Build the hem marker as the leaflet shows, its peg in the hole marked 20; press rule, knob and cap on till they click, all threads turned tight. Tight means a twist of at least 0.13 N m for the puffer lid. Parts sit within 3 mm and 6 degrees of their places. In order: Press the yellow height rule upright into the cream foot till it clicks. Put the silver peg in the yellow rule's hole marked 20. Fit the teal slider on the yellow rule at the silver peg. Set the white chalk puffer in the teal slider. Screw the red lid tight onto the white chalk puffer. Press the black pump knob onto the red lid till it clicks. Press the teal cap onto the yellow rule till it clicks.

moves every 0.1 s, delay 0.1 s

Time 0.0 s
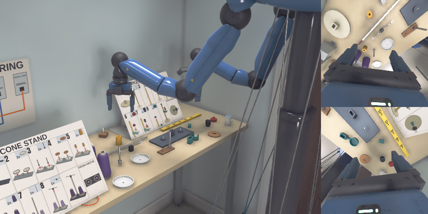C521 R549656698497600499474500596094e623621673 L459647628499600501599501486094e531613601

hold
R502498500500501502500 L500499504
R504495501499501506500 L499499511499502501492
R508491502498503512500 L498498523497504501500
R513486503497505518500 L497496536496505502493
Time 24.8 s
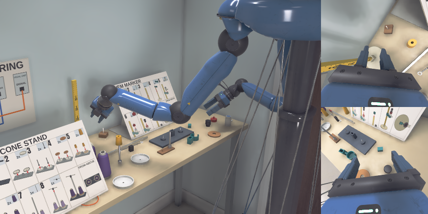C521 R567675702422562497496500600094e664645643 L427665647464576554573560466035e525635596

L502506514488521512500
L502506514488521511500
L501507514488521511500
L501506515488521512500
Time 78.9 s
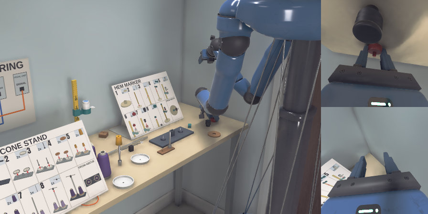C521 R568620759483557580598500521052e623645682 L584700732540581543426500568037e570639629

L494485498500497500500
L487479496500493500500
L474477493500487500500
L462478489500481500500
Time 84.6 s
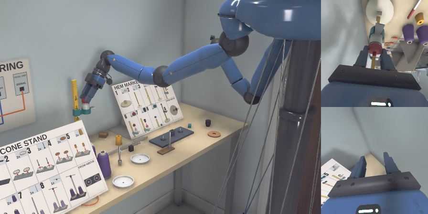C521 R568620759483557580598500521052e623645682 L413642646450579465557499418037e511611625

L499501502499544499500
L499501502499544499500
L499501502499544499500
L500501502499545499500
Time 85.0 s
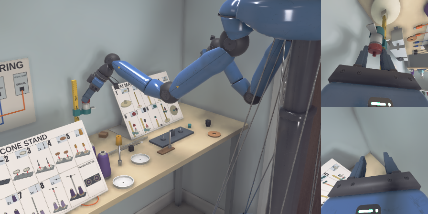C521 R568620759483557580598500521052e623645682 L413642647440580502494498400037e516623613

L501501502499545499500
L501501502499543499500
L501500501499534500500
L500500500500524500500
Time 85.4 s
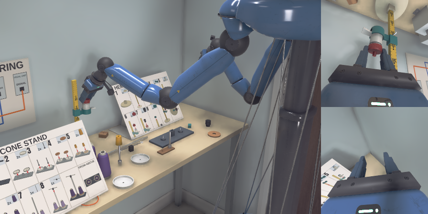C521 R568620759483557580598500521052e623645682 L413642648454581536435497424037e511622605

L500500500500513500500
hold
hold
L500500499500500500512
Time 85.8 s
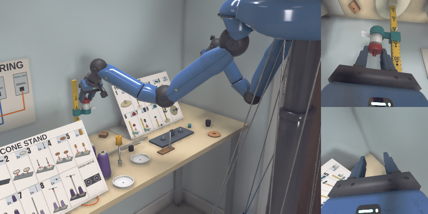C521 R568620759483557580598500521052e623645682 L413642649460581544423497436037e510620604

hold
hold
hold
hold
hold
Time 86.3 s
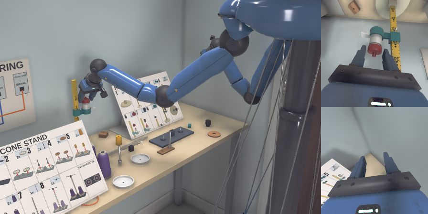C521 R568620759483557580598500521052e623645682 L413642648460581544423497436049e510621604

L500499500500499500500
L499500500500491500500
L499500500500481500500
L499500499500470500500
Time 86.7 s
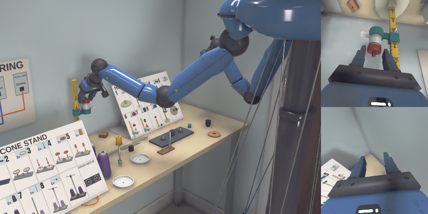C521 R568620759483557580598500521052e623645682 L413642648455581537434497425049e512622605

L499499498501461501500
L500499498501457501500
L500500498501456501500
L500500498500456501500
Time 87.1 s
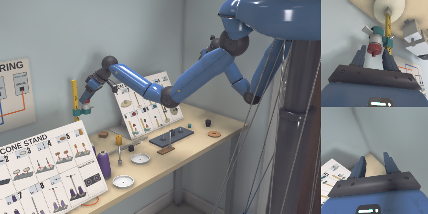C521 R568620759483557580598500521052e623645682 L413642647440580504491498400049e516623613

L500500497500456501500
L501499497501456501500
L502499498501457501500
L502499498500466501500
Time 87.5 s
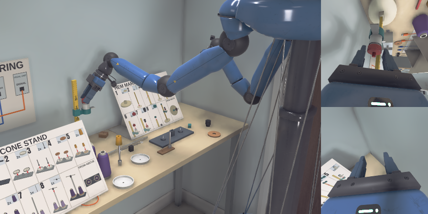C521 R568620759483557580598500521052e623645682 L413643646449579466555499416049e510610625

L502499498500476501481
L501499499501488500500
L501498500501497500500
hold
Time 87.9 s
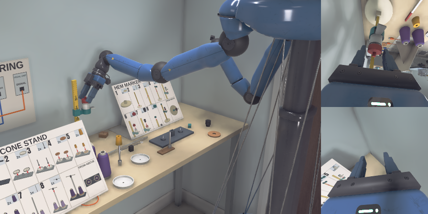C521 R568620759483557580598500521052e623645682 L413642646457579456572500430038e506601629

L500500500500500500500
hold
L500500500500501500500
L500500500500509500500
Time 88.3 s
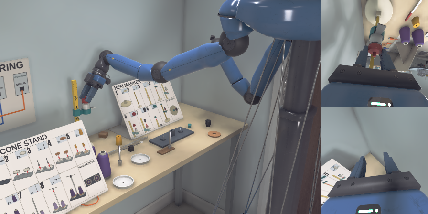C521 R568620759483557580598500521052e623645682 L413642646457579456571500430038e506601629

L499500500500518499490
L499501501499530499500
L499501502499540499500
L499501502499543499500
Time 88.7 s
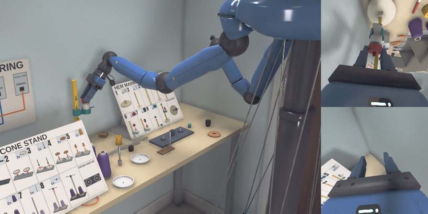C521 R568620759483557580598500521052e623645682 L413642647442580482527499404038e513616622

L499501502499544499500
L499501502499545500500
L500501502499545500500
L500501502499544499500
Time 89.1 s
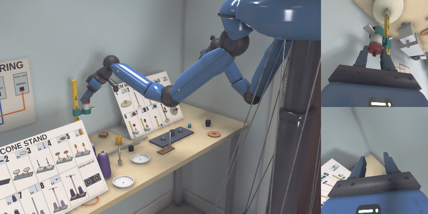C521 R568620759483557580598500521052e623645682 L413642648442580517469497405038e516624610

L501501502499543499500
L501500501499535499500
L500500501500524499500
L500500500500512500500
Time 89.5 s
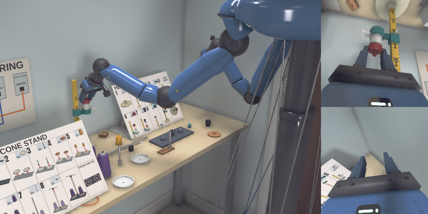C521 R568620759483557580598500521052e623645682 L413642649460581543424498435038e510621604

hold
hold
L500500499500501500511
hold
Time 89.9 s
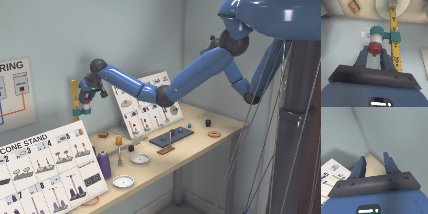C521 R568620759483557580598500521052e623645682 L413642649461581544423497436039e510620604

hold
hold
L500500500500498500500
L500499500500491500500
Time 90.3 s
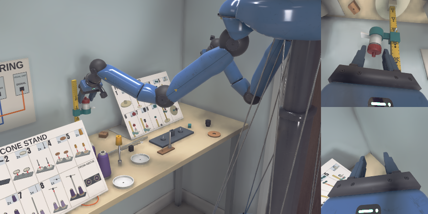C521 R567620759483557580598500521052e623645682 L413643648460581543424497435049e510620604

L499499500500482500500
L499500499500470501500
L499500499501460501500
L500500498501457501500
